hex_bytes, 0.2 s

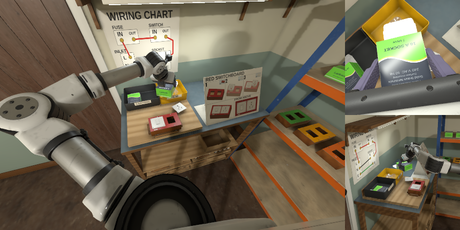R -31 367 577, 16 78 60, 96 0 -26, 85. Base. Camera 601, 0 74 67, 100 0 0

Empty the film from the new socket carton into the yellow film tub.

8968A682A9A482C5DA432800800800
